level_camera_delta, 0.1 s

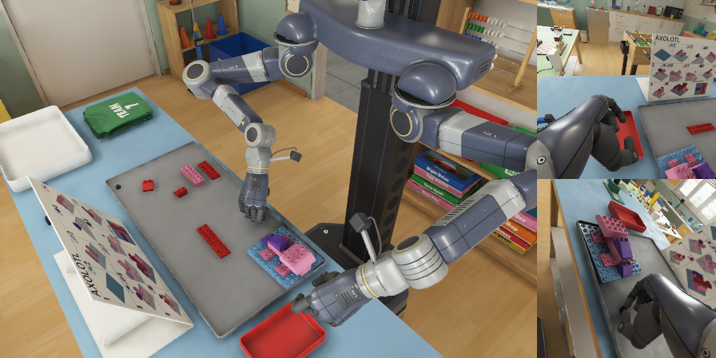R -55 860 793, 0 100 0, -20 0 -98, 0, tips 17 36 107, 19 55 109, 6 43 74, -10 40 67, -22 39 60. L 46 699 450, -40 73 56, 74 -10 66, 15, tips 17 -26 107, 17 -67 108, 6 -44 74, -10 -40 66, -22 -39 59. Base. Camera 1649, -3 67 74, 100 4 0

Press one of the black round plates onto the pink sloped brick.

R500501500t501503497i501496497m500500498r500500497l501500498 L500500500500500500501t500501500i500500500m500500499r500500500l500500500 B500500500
